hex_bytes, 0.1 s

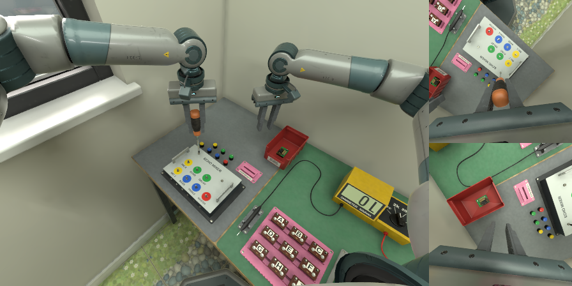R 190 505 522, 0 100 0, -98 0 -20, 30. L -60 446 452, 0 100 0, -100 0 -8, 29. Base. Head -12 49. Camera 629, 0 76 66, 100 0 0

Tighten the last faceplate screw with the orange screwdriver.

800800800800800800C4B8058027FA7F87FC554FFF800800800800800
